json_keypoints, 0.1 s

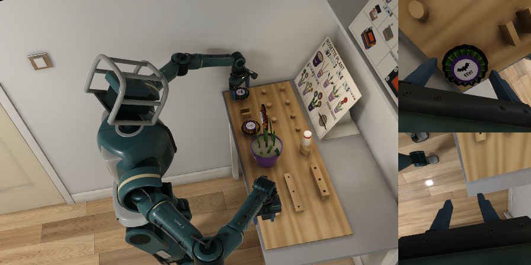R 429 -282 221, 0 0 -100, 100 -1 0, 50. L 519 532 60, 3 -2 -100, -77 -64 -1, 104. Base. Camera 229 -1003 1609, 2 65 -76, 98 -15 -10
{"right": {"points": [429.5, -281.9, 341.0, 394.2, -281.6, 221.1, 464.2, -282.6, 220.9]}, "left": {"points": [516.1, 535.2, 179.6, 471.7, 492.8, 59.3, 567.1, 572.0, 60.1]}, "base": [0.0, 0.0, 0.000]}

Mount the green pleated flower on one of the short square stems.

{"right": {"points": [429.3, -281.9, 341.0, 394.1, -281.6, 221.1, 464.1, -282.6, 221.0]}, "left": {"points": [515.5, 534.9, 172.8, 471.4, 492.6, 52.3, 566.7, 571.9, 53.4]}, "base": [0.2, -0.1, 0.000]}
